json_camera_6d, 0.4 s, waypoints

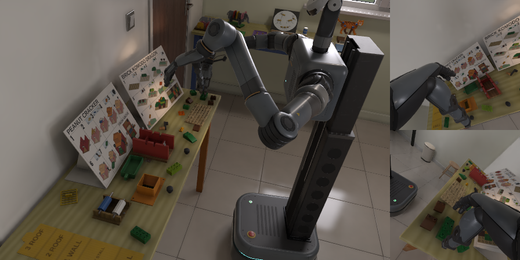R 60 -236 1881, -7 81 59, -29 55 -79, 78, tips 17 0 124, 28 94 125, 6 94 125, -13 40 66. L -35 -171 1171, -7 81 59, 99 12 -5, 96, tips 17 13 122, 29 -106 123, 6 -107 125, -18 -107 121. Camera 977, 7 -81 -59
{"right": {"position": [0.060, -0.236, 1.881], "rotation": [0.956, 0.223, -0.191, -0.285, 0.549, -0.786], "gripper": 0.078, "thumb": [0.017, 0.000, 0.124], "index": [0.028, 0.094, 0.125], "middle": [0.006, 0.094, 0.125], "ring": [-0.013, 0.040, 0.066]}, "left": {"position": [-0.035, -0.171, 1.171], "rotation": [0.116, -0.580, 0.806, 0.991, 0.124, -0.054], "gripper": 0.096, "thumb": [0.017, 0.013, 0.122], "index": [0.029, -0.106, 0.123], "middle": [0.006, -0.107, 0.125], "ring": [-0.018, -0.107, 0.121]}}

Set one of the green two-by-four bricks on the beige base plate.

{"right": {"position": [0.053, -0.203, 1.907], "rotation": [0.958, 0.219, -0.184, -0.278, 0.551, -0.787], "gripper": 0.078, "thumb": [0.017, 0.000, 0.124], "index": [0.028, 0.094, 0.125], "middle": [0.006, 0.094, 0.125], "ring": [-0.013, 0.040, 0.067]}, "left": {"position": [-0.035, -0.171, 1.171], "rotation": [0.116, -0.580, 0.806, 0.991, 0.124, -0.054], "gripper": 0.096, "thumb": [0.017, 0.013, 0.122], "index": [0.029, -0.106, 0.123], "middle": [0.006, -0.107, 0.125], "ring": [-0.018, -0.107, 0.121]}}
